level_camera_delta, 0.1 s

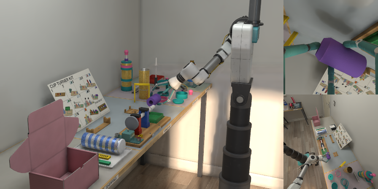R 92 771 2413, -66 69 29, -41 0 -91, 58, tips 0 -32 198, 32 19 199, -32 19 199. Base. Camera 869, 0 30 96, 100 0 0

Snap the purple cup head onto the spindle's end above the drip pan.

R518504459504499510485t500517496i473486493m528486492 B500500500
